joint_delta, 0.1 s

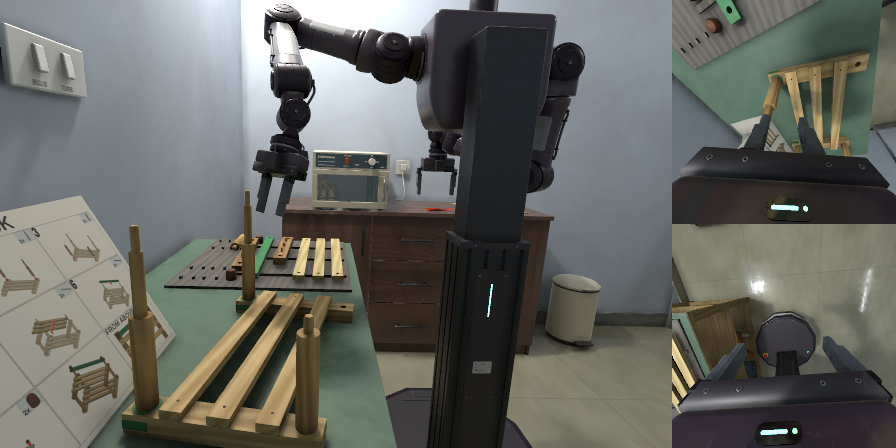R joints 3 0 -36 111 5 -114 32, 376 -14 209, 0 0 -100, 0 -100 0, 110. L joints -33 110 -112 121 41 -17 -131, -182 510 227, -26 20 -94, -49 -87 -5, 41. Torso joints 852. Base. Camera -996 406 367, 98 -4 -21, -4 -100 3

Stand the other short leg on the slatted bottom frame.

R500500500501500500500500 L519562569494444574560500 B500500500
